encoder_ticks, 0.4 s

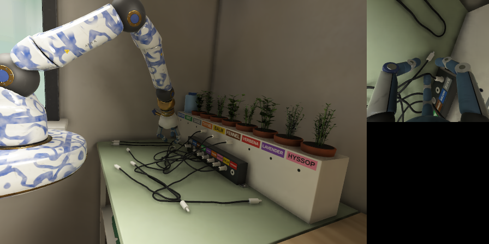R joints 11 49 35 101 -32 13 43, 600 220 70, 33 38 -86, 95 -15 29, 39, tips 0 -26 146, 22 13 147, -27 14 148. Torso joints 510. Base. Camera 214 -677 321, 44 88 -17, 90 -43 8
2173,2609,2450,3202,1687,2191,2542,39,0,-26,146,22,13,147,-27,14,148,510,0,0,2048

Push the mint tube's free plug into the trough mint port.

2172,2608,2451,3205,1688,2189,2542,34,0,-26,146,22,13,147,-21,12,146,510,0,0,2048
